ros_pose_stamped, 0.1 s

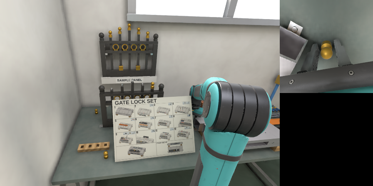R 455 -374 14, 0 0 -100, 91 42 0, 33. Base. Camera -70 323 615, 78 -44 -44, -47 -88 3
pose: {position: {x: 0.4550, y: -0.3736, z: 0.0136}, orientation: {x: 0.536, y: 0.844, z: 0.001, w: 0.001}}
gripper: {position: 0.0331}
base: {forward: 0.0000, left: 0.0000, turn_left: 0.000}

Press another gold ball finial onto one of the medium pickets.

pose: {position: {x: 0.4548, y: -0.3734, z: 0.0133}, orientation: {x: 0.536, y: 0.844, z: 0.001, w: 0.002}}
gripper: {position: 0.0000}
